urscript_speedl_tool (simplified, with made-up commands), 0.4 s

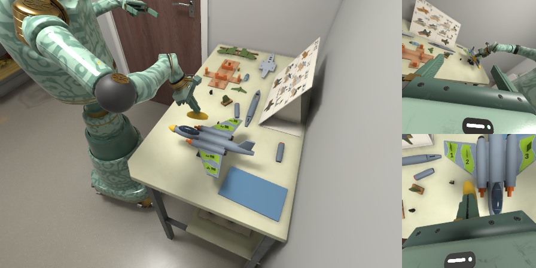R -28 598 659, 44 89 -10, -24 1 -97, 2. L -271 412 1142, 71 12 -70, -63 -35 -70, 110. Base. Camera 1540, -1 75 66, 100 2 0

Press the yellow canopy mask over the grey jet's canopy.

right: speedl(in_tool([-0.010, 0.148, -0.057, -0.16, 0.00, 0.33]), a=5)
right: rq_move(254)
left: speedl(in_tool([0.000, 0.000, 0.000, 0.00, 0.00, 0.00]), a=5)
left: rq_move(0)
set_base([0.000, 0.000, 0.000])
